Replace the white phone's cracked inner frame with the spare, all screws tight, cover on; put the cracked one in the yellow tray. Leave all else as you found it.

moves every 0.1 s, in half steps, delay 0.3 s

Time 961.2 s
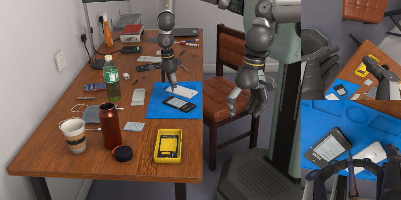C530 R512672587508600505445500584005t500487629i523581644m500510631r477581644e517567649 L563636465484598493411483459053t500536645i523466646m500466646r477466646e641552442

R501500498499392502500
R501498498499430502500
R502498501500474500500
hold
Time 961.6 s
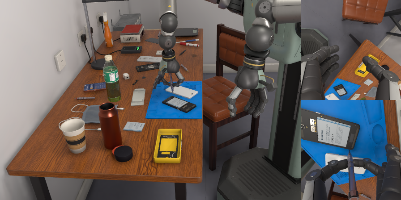C530 R511672587501600509402500517005t500487629i523581644m500510631r477581644e517562643 L563636465484598493411483459053t500536645i523466646m500466646r477466646e641552442

hold
R502508501
R502516501
hold
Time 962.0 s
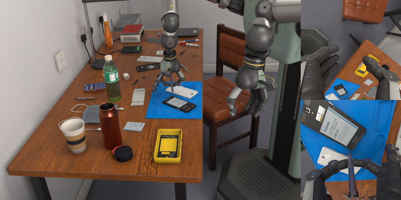C530 R511673587501600509401500513005t500487629i523581644m500510631r477581644e517562643 L563635465484598493411483459053t500536645i523466646m500466646r477466646e641552442

R501502503500508500500
R501502503500548500500
R501502505500594500500
R501502505500616500500e497524524
